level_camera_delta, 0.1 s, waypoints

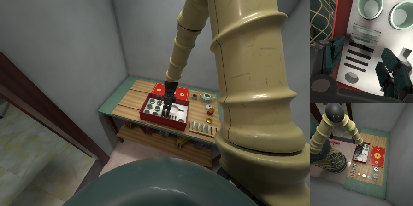R 90 605 490, -5 98 -17, 30 18 94, 73. Base. Head -14 47. Camera 732, 0 73 69, 100 0 0

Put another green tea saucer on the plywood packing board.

R497545493501500501499 B500500500 E501500
